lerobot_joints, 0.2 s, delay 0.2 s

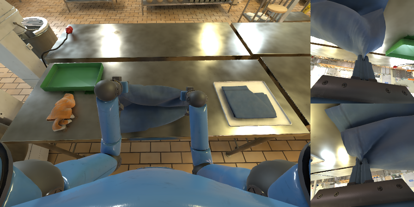R joints -6 3 125 -4 -85 5, 561 -181 137, 69 0 -73, 0 100 0, 5. L joints -9 11 139 -6 -105 4, 532 168 247, 72 -1 -70, 1 100 0, 4. Torso joints 731. Base. Head 0 57. Camera 100 0 743, 54 0 -84, 0 -100 0
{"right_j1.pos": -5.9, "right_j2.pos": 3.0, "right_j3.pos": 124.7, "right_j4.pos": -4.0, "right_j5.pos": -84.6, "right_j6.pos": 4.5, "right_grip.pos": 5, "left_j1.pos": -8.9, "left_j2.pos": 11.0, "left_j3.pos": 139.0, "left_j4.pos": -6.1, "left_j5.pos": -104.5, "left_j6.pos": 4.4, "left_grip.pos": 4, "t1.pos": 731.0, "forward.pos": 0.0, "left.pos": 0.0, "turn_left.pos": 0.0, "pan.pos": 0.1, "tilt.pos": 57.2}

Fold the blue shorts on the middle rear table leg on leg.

{"right_j1.pos": -6.8, "right_j2.pos": -5.0, "right_j3.pos": 126.4, "right_j4.pos": -5.8, "right_j5.pos": -70.2, "right_j6.pos": 6.4, "right_grip.pos": 0, "left_j1.pos": -11.5, "left_j2.pos": -6.8, "left_j3.pos": 145.7, "left_j4.pos": -9.2, "left_j5.pos": -85.2, "left_j6.pos": 7.5, "left_grip.pos": 0, "t1.pos": 731.1, "forward.pos": 0.1, "left.pos": 0.0, "turn_left.pos": 0.0, "pan.pos": 0.0, "tilt.pos": 57.2}
